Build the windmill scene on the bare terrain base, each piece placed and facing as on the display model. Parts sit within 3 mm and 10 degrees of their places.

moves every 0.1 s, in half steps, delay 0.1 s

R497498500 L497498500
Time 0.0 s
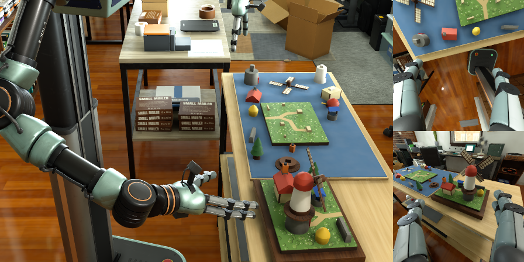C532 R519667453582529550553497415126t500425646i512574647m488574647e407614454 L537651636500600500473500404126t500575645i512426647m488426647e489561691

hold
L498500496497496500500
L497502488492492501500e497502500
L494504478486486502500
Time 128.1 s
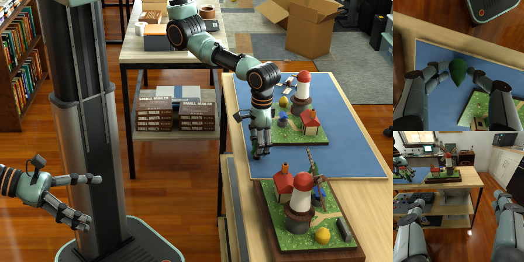C532 R444667446596529500501497400126t500425646i512574647m488574647e349614506 L548702548500600500475500597032t500524645i512475646m488475646e494633605

Lt500495500i500504500m500504500
Lt500501500i500504500m500504500
Lt500501500i500504500m500504500
Lt500496499i500501500m500501500
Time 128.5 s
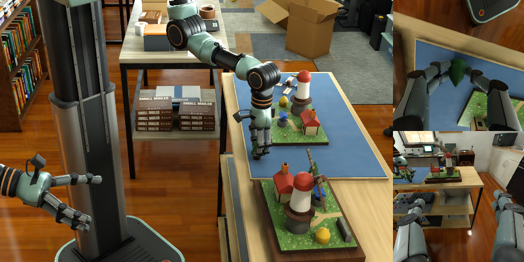C532 R444667446596529500501497400126t500425646i512574647m488574647e349614506 L548702548500600500475500597025t500522646i512479646m488479646e494633605

Lt500489497i500503499m500503499
Lt500485495i500507498m500506498
Li500509497m500508497
L500494503t500487496i500511497m500510497
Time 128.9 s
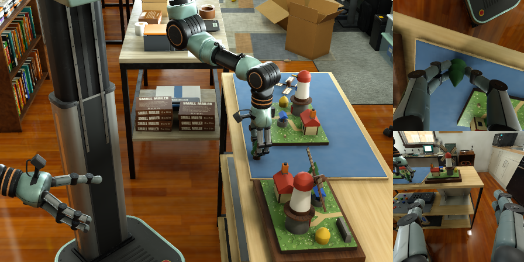C532 R444667446596529500501497400126t500425646i512574647m488574647e349614506 L548702548500600500475500597022t500518645i512479647m488479646e494633605

L500488503
L500476503497500498500
L502460504494500495500t500488495i500511496
L508444506487500487500
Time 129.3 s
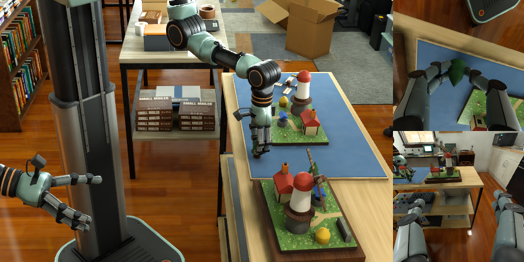C532 R445667446596529500501497400126t500425646i512574647m488574647e349614506 L548698548501600498475502597022t500518645i512479647m488479646e493633607

L513436510480500480500
L514434511474500475500
L514430511471500472500
L514430511471500472500
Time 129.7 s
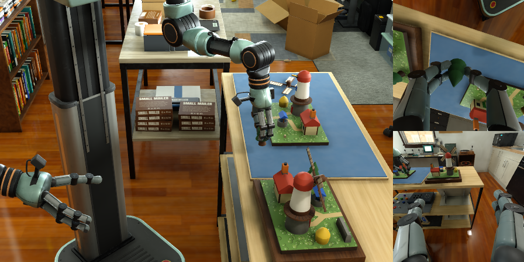C532 R444667446596529500501497400126t500425646i512574647m488574647e349614506 L551684549518597481477523595022t500518645i512479647m488479646e487634619

L516432512472500471500
L517432511472500471500
L517432511471500472500
L517432511471500472500
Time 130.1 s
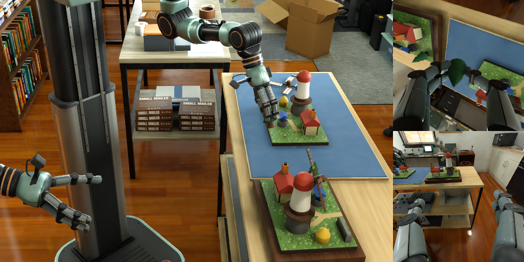C532 R444667446596529500501497400126t500425646i512574647m488574647e349614506 L554671550535587465483542589022t500518645i512479647m488479646e485632634

L517434511471500472500
L517434511472500471500
L517432511472500471500
L515432510471500472500
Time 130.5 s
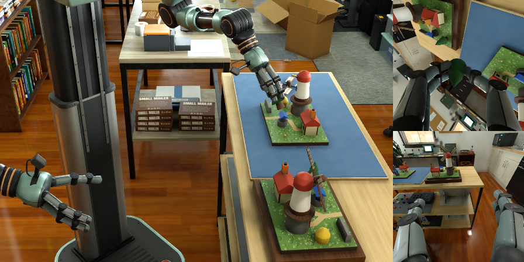C532 R444667446596529500501497400126t500425646i512574647m488574647e349615506 L559656552552567448495564577022t500518645i512479647m488479646e486626649

L515436510471500472500
L514448508474500475500
L508464506480500480500
L503478502487500487500
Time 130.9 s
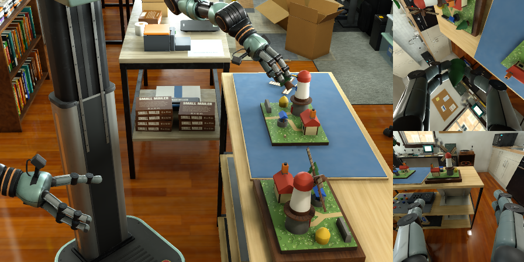C532 R445667447596529500501497400126t500425646i512574647m488574647e349615506 L562644553562547437507576564021t500518645i512479647m488479646e488620659

hold
hold
L500500503
hold
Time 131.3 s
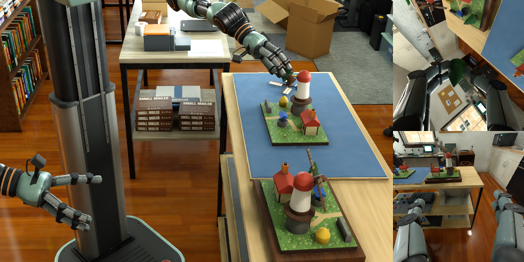C532 R444667446596529500501497400126t500425646i512574647m488574647e349614506 L562643553563544436509578562021t500518645i512479647m488479646e488620660

hold
L501506506503498505500
L504514508509498512500
L507526513515498520500
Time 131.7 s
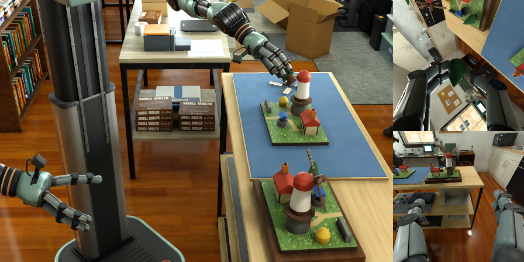C532 R444667447596529500501497400126t500425646i512574647m488574647e349614506 L562645553562548438506576565021t500518645i512479647m488479646e489619660

L511540519522500524500
L514552524523500528500
L516558528523498528500
L515562530525498530500
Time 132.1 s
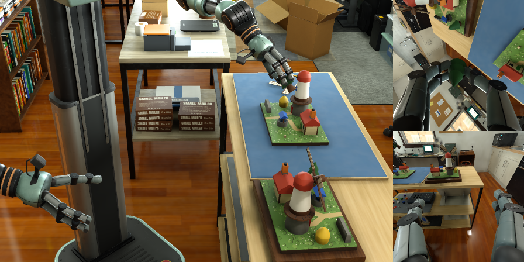C532 R444667447596529500501497400126t500425646i512574647m488574647e349614506 L565654557553565446494567574021t500518645i512479647m488479646e499618659

L513564528525498530500t500489496m500511496
L515564527525496530500
L515564527523496528500
L515564527523496528500
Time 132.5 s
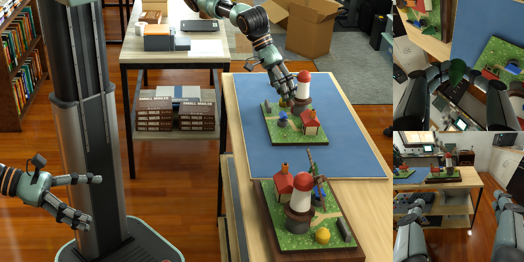C532 R444667447596529500501497400126t500425646i512574647m488574647e349614506 L568670564536585462478548585022t500518645i512479647m488479646e505620653

L516566528525496530500
L515566527525496530500
L513564525525498527500
L513564523525498527500
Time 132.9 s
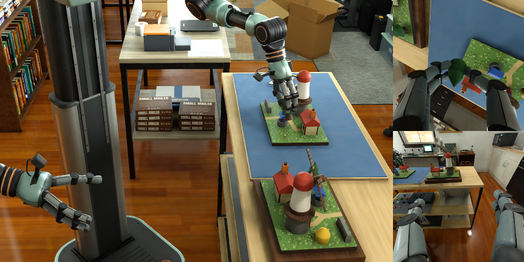C532 R445667447596529500501497400126t500425646i512574647m488574647e349614506 L571682569520595477469529591022t500518645i512479647m488480646e509624642

L512560520525496527500
L509546515521496522500
L504528508515498514500
L499510504508500506500
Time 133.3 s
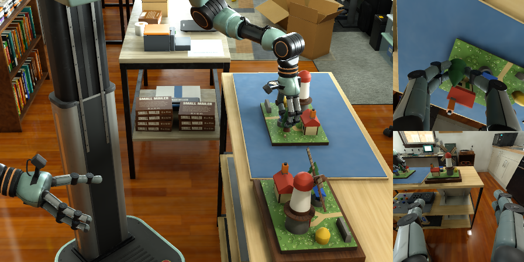C532 R445667446596529500501497400126t500425646i512574647m488574647e349614506 L573694572504600492464509593022t500518645i512479647m488480646e513626630

L498502503503500502500
hold
hold
L498502499
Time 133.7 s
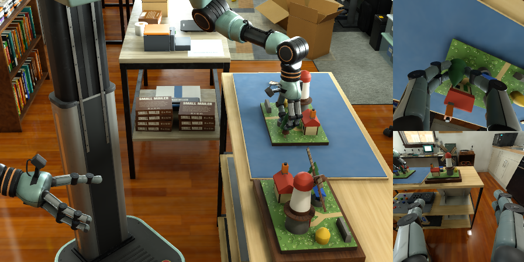C532 R444667447596529500501497400126t500425646i512574647m488574647e349614506 L572695573502600495464506593022t500518645i512479647m488480646e513626629

L498508496503498500500
L498510496
L498508499
L498508503
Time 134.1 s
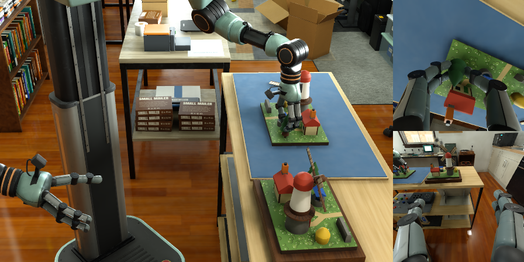C532 R445667446596529500501497400126t500425646i512574647m488574647e349614506 L572697572502600496463504593022t500518645i512479647m488480646e513627627

L498508503
L498510503
L499508502
hold
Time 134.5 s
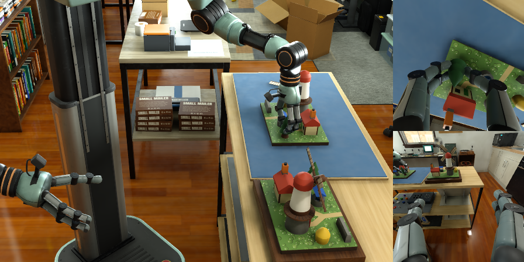C532 R444667447596529500501497400126t500425646i512574647m488574647e349614506 L572699572502600496463504593022t500518645i512479647m488480646e512627626

hold
L500500503
hold
Lt500492497i500509497m500508497
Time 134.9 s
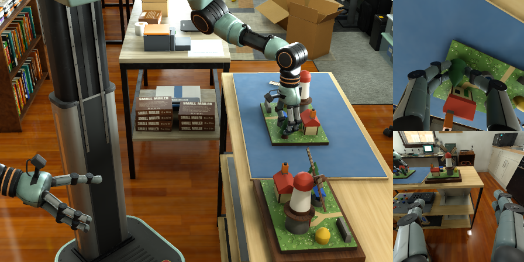C532 R444667447596529500501497400126t500425646i512574647m488574647e349614506 L572699572502600496463505593022t500518645i512479646m488480646e512627626

Lt500497499i500503499m500503499
Lt500501500i500499500m500499500
Lt500502500i500498500m500497500
Lt500503500i500496500m500496500
Lt500504500i500495500m500496500
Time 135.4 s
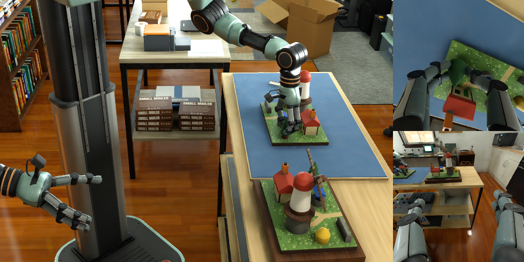C532 R444667446596529500501497400126t500425646i512574647m488574647e349614506 L572699572502600496463504593026t500520645i512477647m488478646e512627626

Lt500508500i500494500m500495500
Lt500506500i500498500m500497500
hold
hold
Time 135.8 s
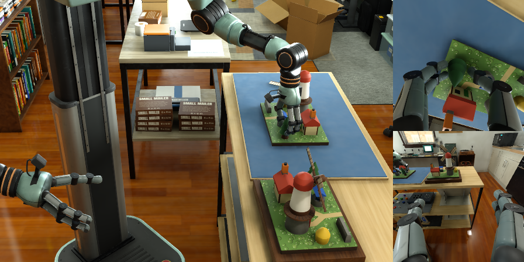C532 R444667447596529500501497400126t500425646i512574647m488574647e349614506 L572699572502600496463504593038t500528645i512473647m488473646e512627626

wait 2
L499496502
L499488502
L499474502
L502450504
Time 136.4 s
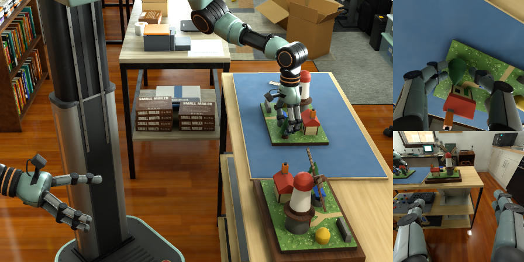C532 R445667446596529500501497400126t500425646i512574647m488574647e349614506 L572696572502600496463505593038t500528645i512473647m488473646e512627627

L507428511
L529420525
L552428541500502500500
L573446552
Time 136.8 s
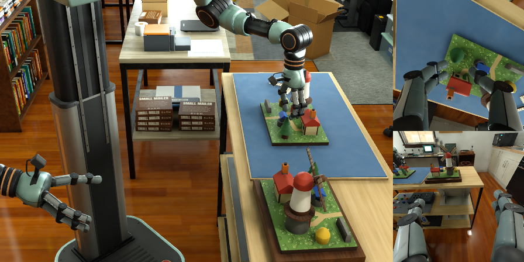C532 R444667446596529500501497400126t500425646i512574647m488574647e349614506 L578682576502600496464505593038t500528645i512473647m488473646e520622634

L581466558
L589480565500502500500
L591488566500502500500
L588494566500502500500
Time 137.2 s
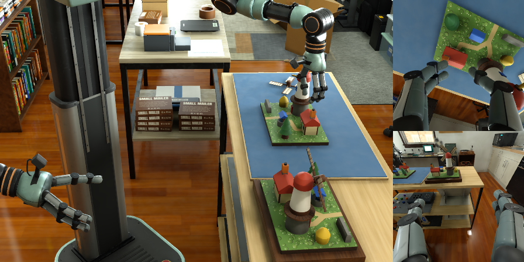C532 R445667447596529500501497400126t500425646i512574647m488574647e349614506 L596677589502600496465504594038t500528645i512473647m488473646e531613638

L585496569500502500500
L577498573
L568498581501502498500
L553498595501502498500
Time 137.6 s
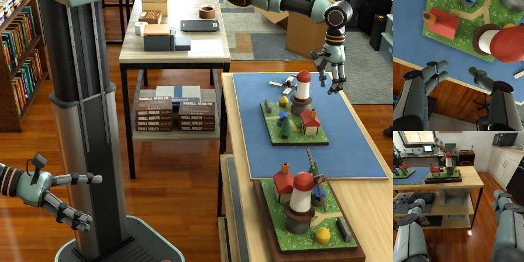C532 R445667447596529500501497400126t500425646i512574647m488574647e349614506 L613677604501600496466504594038t500528645i512473647m488473646e539605635

L536498604501502498500
L510498607501502498500
L488498610
L469498608501502498500
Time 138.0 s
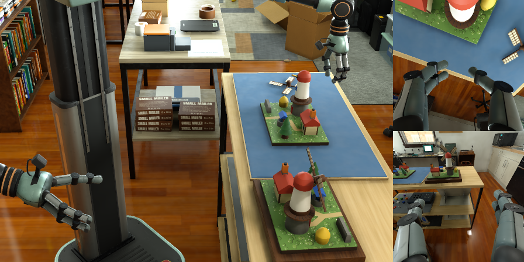C532 R445667447596529500501497400126t500425646i512574647m488574647e349614506 L616677628501600496467504594038t500528645i512473647m488473646e540599645

L456498602500502500500
L449500592500502500500
L448500583500502500500
L443506582
